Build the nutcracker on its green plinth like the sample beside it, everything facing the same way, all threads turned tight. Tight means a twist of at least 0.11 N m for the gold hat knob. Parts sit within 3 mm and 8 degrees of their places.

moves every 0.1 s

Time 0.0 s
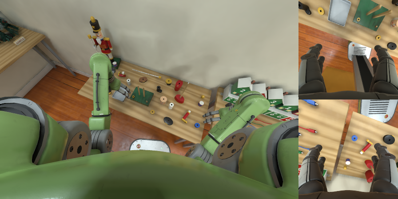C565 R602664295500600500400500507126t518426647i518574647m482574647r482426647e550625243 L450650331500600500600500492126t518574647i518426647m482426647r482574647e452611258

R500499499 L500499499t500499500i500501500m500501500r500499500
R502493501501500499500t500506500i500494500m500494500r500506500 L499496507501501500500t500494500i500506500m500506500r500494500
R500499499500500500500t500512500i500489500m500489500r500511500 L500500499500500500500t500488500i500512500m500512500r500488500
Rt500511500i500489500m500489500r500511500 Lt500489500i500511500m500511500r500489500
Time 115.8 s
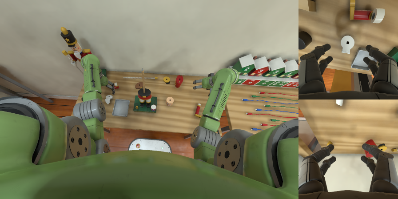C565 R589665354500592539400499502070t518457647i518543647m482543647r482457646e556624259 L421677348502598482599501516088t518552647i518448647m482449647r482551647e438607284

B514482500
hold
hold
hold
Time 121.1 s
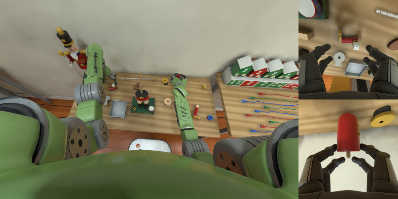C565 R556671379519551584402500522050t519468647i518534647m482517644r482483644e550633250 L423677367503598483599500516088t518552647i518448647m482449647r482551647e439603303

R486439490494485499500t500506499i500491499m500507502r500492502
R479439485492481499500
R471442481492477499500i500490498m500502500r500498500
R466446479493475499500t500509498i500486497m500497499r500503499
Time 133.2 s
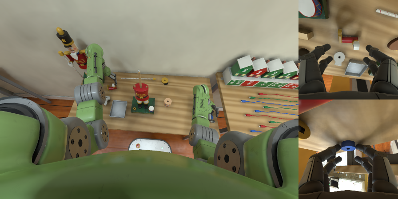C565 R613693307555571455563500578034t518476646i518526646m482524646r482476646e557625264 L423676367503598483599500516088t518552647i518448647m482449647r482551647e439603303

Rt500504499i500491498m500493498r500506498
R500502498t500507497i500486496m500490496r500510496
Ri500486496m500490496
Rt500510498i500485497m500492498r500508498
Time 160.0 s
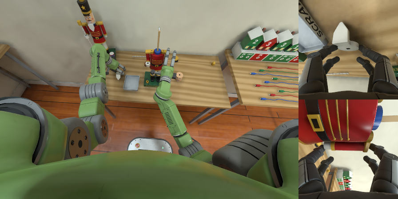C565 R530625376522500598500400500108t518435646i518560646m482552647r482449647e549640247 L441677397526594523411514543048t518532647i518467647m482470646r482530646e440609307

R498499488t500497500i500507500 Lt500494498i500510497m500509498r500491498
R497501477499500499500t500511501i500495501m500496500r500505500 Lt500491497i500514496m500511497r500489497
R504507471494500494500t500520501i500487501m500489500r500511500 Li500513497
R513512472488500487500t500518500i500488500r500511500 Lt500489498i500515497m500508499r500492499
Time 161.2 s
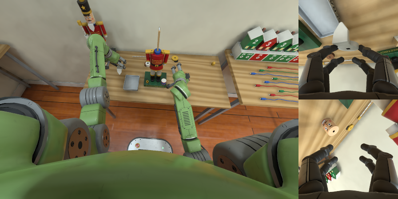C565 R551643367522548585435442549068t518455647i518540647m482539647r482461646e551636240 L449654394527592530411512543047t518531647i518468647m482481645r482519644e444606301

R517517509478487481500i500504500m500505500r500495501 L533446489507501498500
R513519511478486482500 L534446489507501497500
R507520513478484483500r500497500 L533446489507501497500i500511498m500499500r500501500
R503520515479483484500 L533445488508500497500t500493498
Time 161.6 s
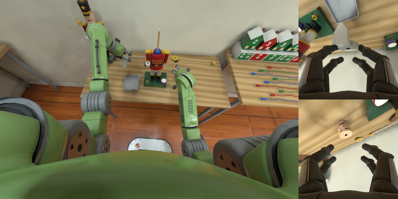C565 R555650371520565574416472547069t518457647i518543647m482543647r482458647e550633252 L461635391529588539411510545047t518531647i518468647m482481645r482520645e449603293

R502519516480483486500 L534446487508500498500m500498500r500502500
R502518515482485488500 L534446485508501498500m500499500r500501500
R502516513488489492500e499494520 L533446485508501497500t500491499i500512498m500501500r500499500e510495497
R502514510494494496500e500495510 L532445486508501497500t500490498i500515497m500504499r500496499e510499503
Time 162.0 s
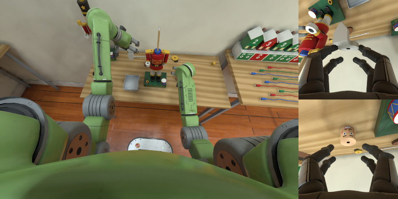C565 R556660378518578560405499530070t518457647i518543646m482543647r482457647e549630265 L476609385532580550411507546047t518531647i518468647m482480645r482520645e453600288

R502508506e500496506 L529443488508500498500e511495508
R501501502499500500500 L527442490508500498500m500502499r500498499
L525442491507500498500t500492498i500513497m500499500r500501500
R500499499500500500500 L525442493507500498500t500493498i500511498m500497501r500503501
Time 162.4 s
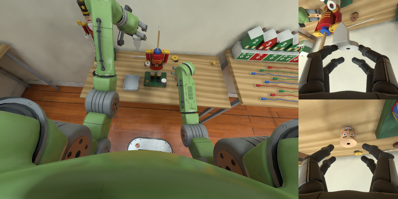C565 R556661379518579559405500530070t518457647i518543646m482543647r482457647e549628267 L488585382533574559411503546047t518531647i518468647m482482644r482518644e458595291

L531446494507500498500i500510498m500496501r500504501
L539453495507500498500
L546467495507500498500t500491499i500513498m500501500r500499500
L547481496506500499500t500490498i500515497m500504499r500496499
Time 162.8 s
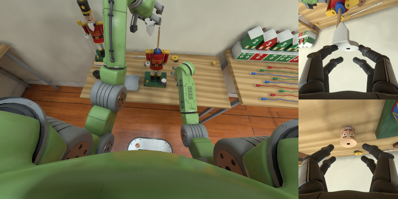C565 R556661379518579559405500530070t518457647i518543646m482543647r482457647e549629267 L502569381535568565411501546047t518531647i518468647m482479645r482521645e466586294

L535500497504500499500
L520511498503500499500
L507511498t500491498i500513497m500499500r500501500
Lt500493498i500511498m500497501r500503501
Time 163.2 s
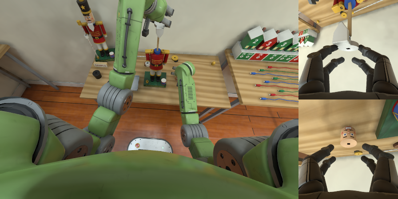C565 R556661379518579559405500530070t518457647i518543646m482543647r482457647e549629267 L512571380535564568411500546047t518531647i518468647m482482644r482518644e470590293

L499500499i500510498m500496501r500504501
Lt500494499m500496501r500504501
Lt500492499i500512498m500499500r500501500
Lt500490498i500514497m500503499r500497499
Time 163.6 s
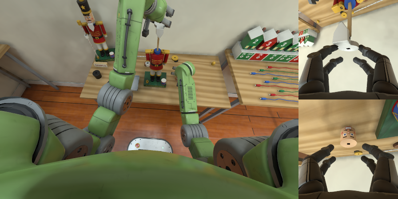C565 R556661379518579559405500530070t518457647i518543646m482543647r482457647e549629267 L512571381535564568411500546047t518531647i518468647m482479645r482521645e470590293

Li500515497m500505499r500495499
R499499499
Li500514497m500501500r500499500
Lt500492498i500512497m500498500r500502500
Lt500493498i500510498m500496501r500504501
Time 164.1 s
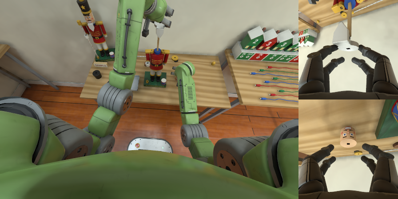C565 R556661379518579559405500530070t518457647i518543646m482543647r482457647e549629267 L512571381535564568411500546047t518531647i518468647m482483644r482518644e470590293

Lt500494498i500509498m500495501r500505501
L499500499499501501500t500493499i500510498m500497501r500503501
L498503499498501501500t500490498i500513497m500502499r500498499
L498505500498501501500t500489498i500515497m500505499r500495499e500501504
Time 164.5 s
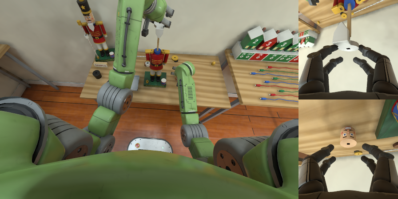C565 R556661379518579559405500530070t518457647i518543646m482543647r482457647e549629267 L512572381535566567412500547047t518531647i518468647m482479645r482521645e470589293

Re500501501 L499507499e501506505
Re500499501 L499507499e501508503
R499499499 L500506499t500491498i500514497m500499500r500501500
R499500499 L499506499t500492499i500512498m500497501r500503501
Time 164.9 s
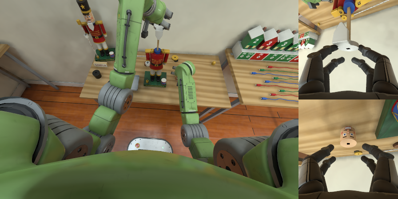C565 R556660379518579559405500530070t518457647i518543646m482543647r482457647e549628267 L512574381535566566412500547046t518531647i518468647m482483644r482517644e470591294

L499506498t500494499i500510498m500495501r500505501
L499506499
L500505499i500509499
L500506499t500492498i500511498m500499500r500500501
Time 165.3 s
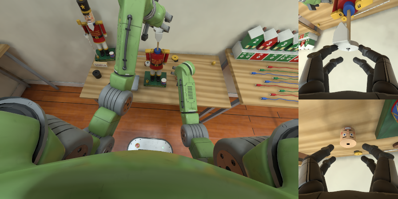C565 R556660379518579559405500530070t518457647i518543646m482543647r482457647e549628267 L512577381535566566412500547047t518531647i518468647m482479645r482522645e470593293

L500508498500499500500t500491498i500514497m500503499r500497499
L500512499500498500500t500490498i500515497m500504499r500496499
L500516499500497500500
L499522499t500491498i500514497m500501500r500499500
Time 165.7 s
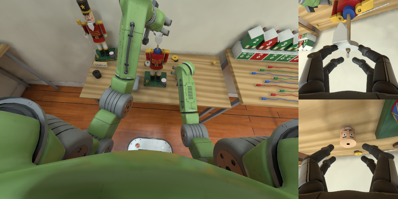C565 R556660379518579559405500530070t518457647i518543646m482543647r482457647e549628267 L512582381533567567411500545047t518531647i518468647m482482644r482519644e470597291

L499529499500498500500t500492498i500512497m500499500r500501500
L499534499t500493499i500511498m500497501r500503501
L500536498i500510498
L500531498t500494499m500497501r500503501
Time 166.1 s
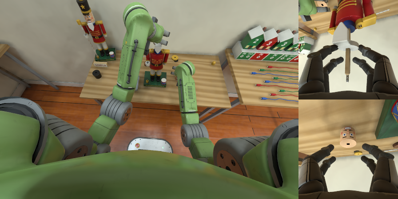C565 R556660379518579559405500530070t518457647i518543646m482543647r482457647e549628267 L511595381532567567410500543047t518531647i518468647m482480645r482520645e468605286

L500524499
L499516499
L499510499t500492498i500511498m500501500r500499500
L499506499i500512497r500498499
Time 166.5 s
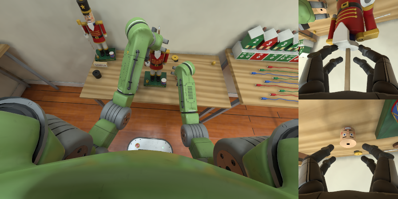C565 R556660379518579559405500530070t518457647i518543646m482543647r482457647e549628267 L511603381532567567410500543047t518531647i518468647m482478645r482522645e467610284

L500504499m500502499
hold
hold
hold
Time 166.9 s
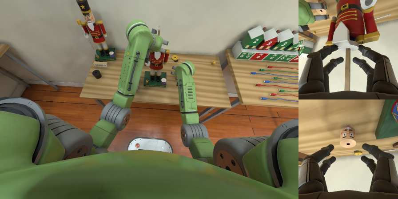C565 R556660379518579559405500530070t518457647i518543646m482543647r482457647e549628267 L512605381532567567410500543047t518531647i518468647m482480644r482520644e467610283

Lt500491498i500513497m500501500r500498500
R500500500 Lt500493498i500510498r500499500
R501505504 Lt500498500i500503500
R503511508 Lt500501500i500499500m500499500r500502500
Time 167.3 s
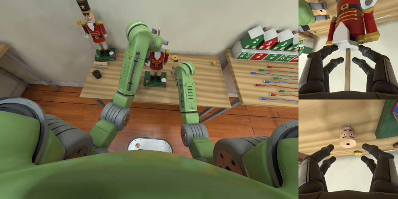C565 R556661380518579559405500530070t518457647i518543646m482543647r482457647e549628268 L512605381532567567410500543047t518531647i518468647m482481644r482519644e467610283

R504516511 Lt500501500i500499500m500498500r500503500
R504517512t500503500i500497500m500497500r500503500 Lt500502500i500498500m500497500r500503500
R503515510t500508500i500491500m500492500r500508500 Lt500502500i500498500m500496500r500503500
R502511508501499500500t500512500i500488500m500488500r500512500 Lt500505500i500494500m500491501r500508501
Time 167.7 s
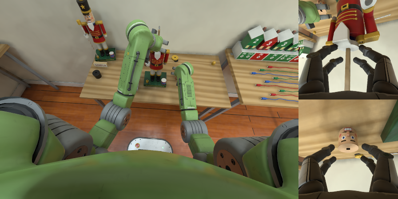C565 R557668385518579558405500530064t518460647i518540646m482540647r482459647e549628271 L512605381532567567410500543052t518534647i518466647m482478644r482522644e467610283

R501505504t500511500i500489500m500489500r500512500 Lt500506500i500493500m500486502r500514502
Rt500504499i500494499m500494499r500506499 L499498497t500503500m500487502r500513502
Rt500507498i500489498m500490498r500509498 L495496489i500498500m500491501r500509501
Rt500511497i500482496m500486497r500514497 L491494482i500501500m500495501
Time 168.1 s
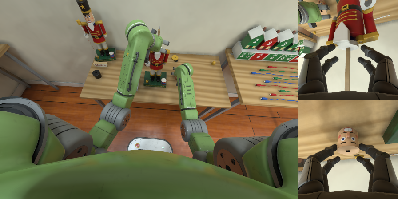C565 R558670386518579559404500529050t518467647i518533647m482530646r482470646e549629272 L511604380532567567410500543063t518539647i518460647m482465646r482535646e466611282

Ri500483496m500488497r500512497 L492495486r500503501
Rt500515497i500480496m500489498r500511498 Lr500502500
R500499500m500494499 L500500499m500499500
Rt500513497i500482496m500498500r500502500
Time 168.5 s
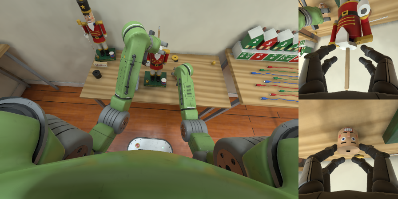C565 R558670386518579559404500529048t518468647i518533647m482515643r482485643e549629272 L509603376532567567410500543061t518538647i518461647m482462647r482538647e465611280

Rt500510498i500485497m500504501r500496501 L500500499
Rt500507499i500488498m500508502r500492502 L492496489t500506500i500495500m500494500r500505500
Rt500506499i500491498m500509502r500491502 L479490473i500494500r500506500
Rt500505499i500492499m500508502r500492502 L466486462m500495500
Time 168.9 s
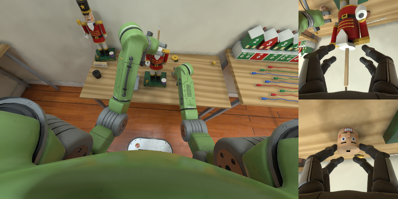C565 R558670386518579559404500529049t518468647i518533647m482521645r482479645e549628272 L505601371532567567410500543069t518543647i518458647m482458647r482542646e463612276

Rm500504501 L457484460
R499492499t500508499i500487498m500498500r500502500 L452484462
R500479500t500511498i500483496m500492498r500508498 L449485464
R499462501t500513497i500482495m500491497r500509497 L450485467
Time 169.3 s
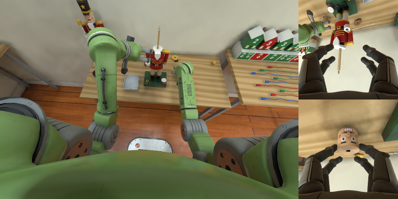C565 R558666386518578559404500529048t518468647i518533647m482522645r482478645e550628273 L487595356533566568410500543073t518544647i518455647m482456647r482544646e455612264

R498448502500499500500t500511497i500484496m500495498r500505498 L454486470
R494438506500498500500t500509498i500487497m500502500r500498500 L462488475
R491434511499498500500t500507499i500490498m500506502r500494502 L471491480
R487434515499497500500t500506499i500491499m500507502r500493502 L482495488
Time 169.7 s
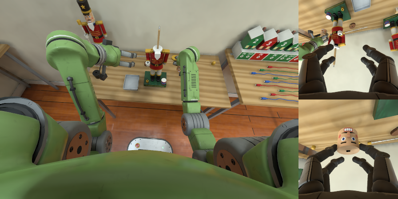C565 R556642389517579560404500527049t518468647i518533647m482520644r482480644e549620280 L471590345533566568410500543073t518544647i518455647m482456647r482544646e452610256

R484435519500496500500 L492498495
R482436521500496500500t500508498i500489498m500501500r500499500
R501502498500500500500t500509498i500486497m500497499r500503499 L500499499500500500500
hold
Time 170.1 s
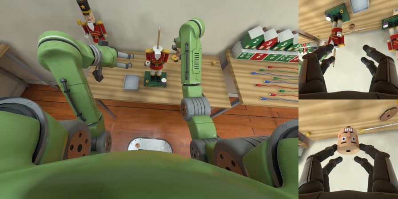C565 R551624395515579560403500524049t518468647i518533647m482523645r482477645e547611288 L469590344533567567410500544073t518544647i518455647m482456647r482544646e452610255

hold
hold
hold
hold
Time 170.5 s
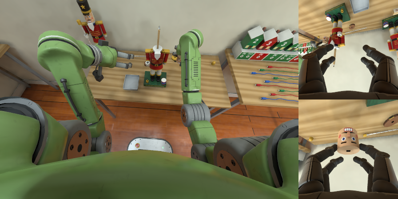C565 R553629393515579560403500524048t518468647i518533647m482521644r482479644e548614286 L469590344533567567410500544073t518544647i518455647m482456647r482544646e452610256

hold
Le499506506
Re500499500 Le499508511
Re500500500 L500499499e500500501
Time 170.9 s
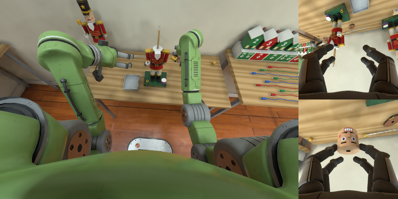C565 R553629393515579560403500524048t518468647i518533647m482521644r482479644e548613286 L469590344533566567410500544073t518544647i518455647m482456647r482544646e452611257

hold
hold
L500500498
hold
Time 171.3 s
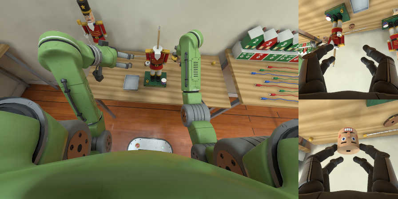C565 R553630393515579560403500524048t518468647i518533647m482521644r482479644e548614286 L469590344533566567410500544073t518544647i518455647m482456647r482544646e452610256

hold
L499502500500500501500
L493509504500500506500
L500499499500500500500
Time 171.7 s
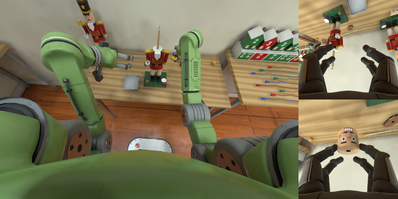C565 R553630393515579560403500524048t518468647i518533647m482521644r482479644e548614286 L468592345530568567410497544073t518544647i518455647m482456647r482544646e452611256

L504494496
hold
hold
hold
hold
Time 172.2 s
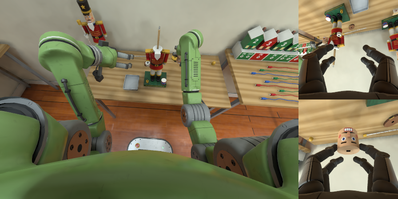C565 R553630393515579560403500524048t518468647i518533647m482521644r482479644e548614286 L469590344533567567410500544073t518544647i518455647m482456647r482544646e452610256

L501500500
L503502502500501500500
Re500499501 L507505506500504499500e500507511
L511507511501506499500
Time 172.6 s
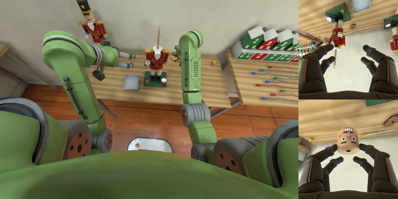C565 R553629393515579560403500524048t518468647i518533647m482521644r482479644e548613286 L471591346535567566412500547073t518544647i518455647m482456647r482544646e452611258

L514509516501507498500
L517508519501508498500
L518506519501508498500
L516504518501507498500
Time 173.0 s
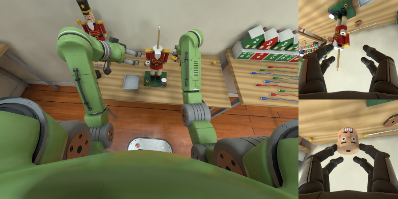C565 R553629393515579560403500524048t518468647i518533647m482521644r482479644e548613285 L478595354544565562418502557073t518544647i518455647m482456647r482544646e452613264

L513502514500506499500
L509501509500504499500
L504499504
L501499500
